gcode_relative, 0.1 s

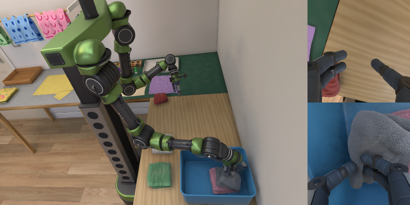R 638 -356 81, 24 -1 -97, -97 0 -24, 7, tips 0 -12 143, 12 11 145, -12 12 145. L 350 243 111, 3 -7 -100, 33 -94 7, 42, tips 0 30 145, 12 -29 147, -12 -29 147. Base. Camera 446 -897 1062, -18 73 -66, 98 9 -17

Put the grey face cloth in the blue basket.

T1 G91 G1 X0.4 Y0.2 Z-3.6 A0.0 B0.0 C0.0 S3.2
T2 G91 G1 X0.0 Y0.0 Z0.0 A0.0 B0.0 C0.0 S42.3
